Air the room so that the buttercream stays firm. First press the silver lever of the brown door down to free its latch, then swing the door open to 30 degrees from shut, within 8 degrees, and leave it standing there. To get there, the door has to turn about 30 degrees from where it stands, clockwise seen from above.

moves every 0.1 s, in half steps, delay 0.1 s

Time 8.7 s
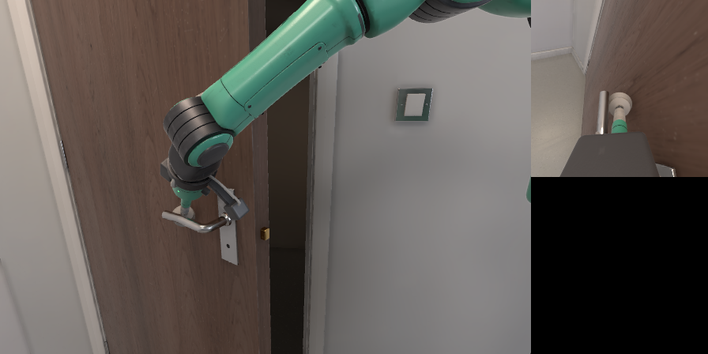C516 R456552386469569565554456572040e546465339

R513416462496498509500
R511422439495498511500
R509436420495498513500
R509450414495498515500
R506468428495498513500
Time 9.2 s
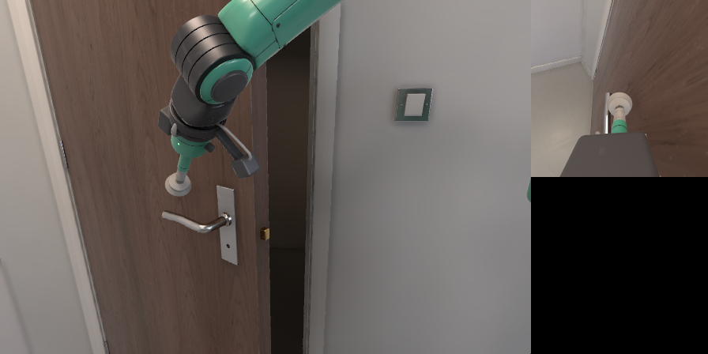C516 R458532370460568562556464575040e556447332

R503480447496498509500
R502490474
hold
hold
hold
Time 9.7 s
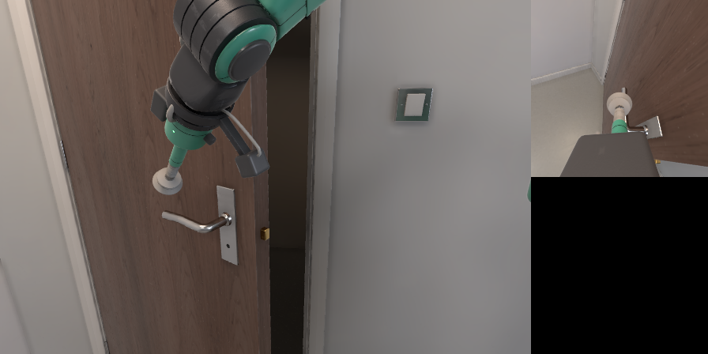C516 R459528361456566560557469576040e559445329

hold
hold
R501498504
hold
hold
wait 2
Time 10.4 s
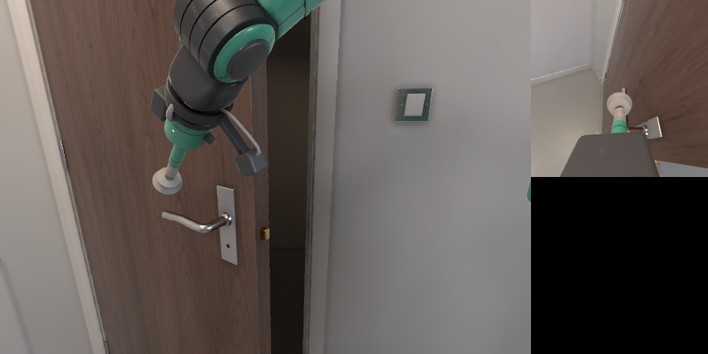C516 R458528361456566560557469576040e559445329

hold
hold
hold
hold
hold
